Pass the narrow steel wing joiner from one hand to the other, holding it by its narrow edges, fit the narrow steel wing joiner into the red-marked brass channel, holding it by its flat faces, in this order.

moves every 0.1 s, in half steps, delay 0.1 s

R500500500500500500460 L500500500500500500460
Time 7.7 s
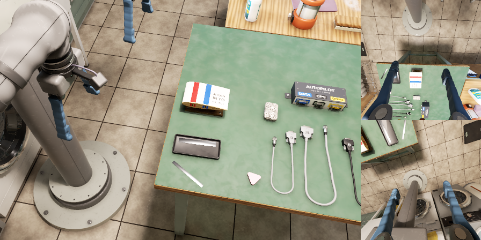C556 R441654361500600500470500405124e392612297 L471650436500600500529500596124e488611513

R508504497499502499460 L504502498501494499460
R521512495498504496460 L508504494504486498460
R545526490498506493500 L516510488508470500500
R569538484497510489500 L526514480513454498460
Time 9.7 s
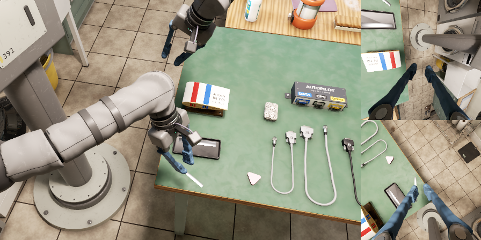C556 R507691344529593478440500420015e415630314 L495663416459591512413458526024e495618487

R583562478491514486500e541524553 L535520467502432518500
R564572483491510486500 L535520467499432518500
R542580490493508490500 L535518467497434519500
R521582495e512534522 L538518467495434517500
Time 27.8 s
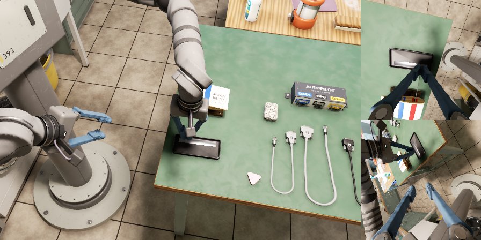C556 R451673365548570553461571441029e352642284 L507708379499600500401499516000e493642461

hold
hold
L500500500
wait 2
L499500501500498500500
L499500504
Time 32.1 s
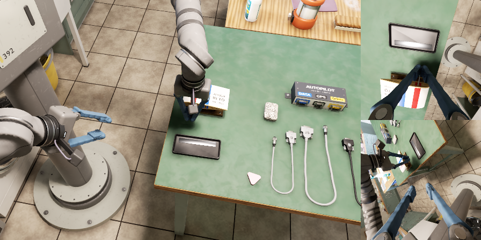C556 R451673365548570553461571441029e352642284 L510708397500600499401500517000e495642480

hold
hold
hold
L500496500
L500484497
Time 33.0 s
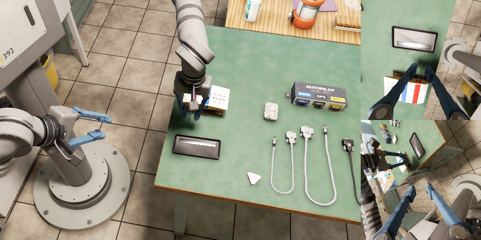C556 R451673365548570553461571441029e352642284 L510702395501600499401501517024e496639479

L491430465
L494450471
L496466480
hold
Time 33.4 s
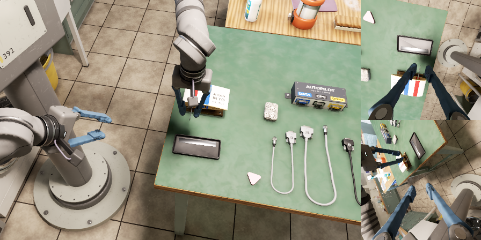C556 R451673365548570553461571441029e352642284 L508691390501600499401501517024e496632473

L498492496
hold
hold
hold
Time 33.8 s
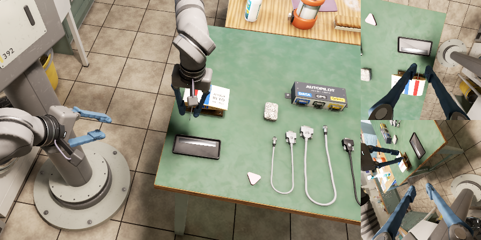C556 R451673365548570553461571441029e352642284 L508689389500600499401501517024e495630472

hold
hold
hold
hold
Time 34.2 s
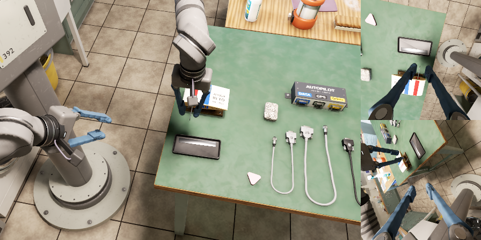C556 R451673365548570553461571441029e352642284 L508689389500600499401501517024e495630472

hold
hold
hold
hold
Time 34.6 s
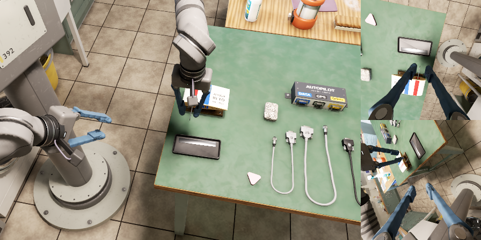C556 R451673365548570553461571441029e352642284 L508689389500600499401501517024e495630472

done
